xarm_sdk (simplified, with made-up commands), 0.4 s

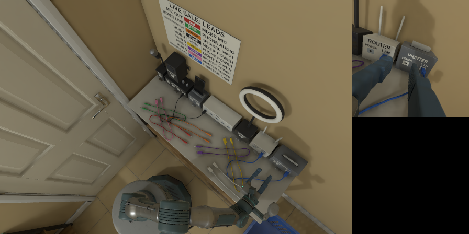R 463 -551 933, 94 -30 -18, -29 -95 8, 40. Base. Camera 236 -324 2046, 27 28 -92, 45 -88 -14
arm.set_servo_cartesian([463.1, -550.5, 933.3, 157.4, -78.6, 5.4])
arm.set_gripper_position(374)
base.move(0.0, 0.0, 0.0)

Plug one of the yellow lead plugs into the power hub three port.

arm.set_servo_cartesian([462.8, -550.5, 933.4, 157.5, -78.6, 5.2])
base.move(28.8, 103.2, 0.1)
